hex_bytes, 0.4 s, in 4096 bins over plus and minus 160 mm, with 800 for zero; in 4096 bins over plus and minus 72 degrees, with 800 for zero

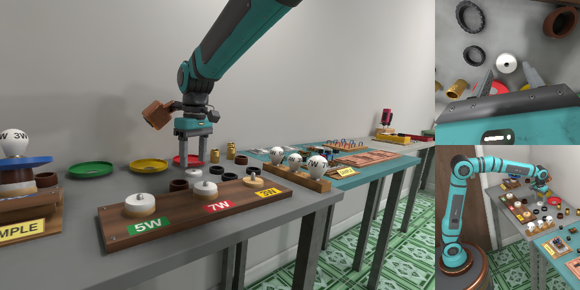R -60 176 601, 0 100 0, -60 0 -80, 64. Camera 978, 1 21 98, 100 -5 0

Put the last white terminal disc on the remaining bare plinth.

8117F088D7FF80F80C6B6
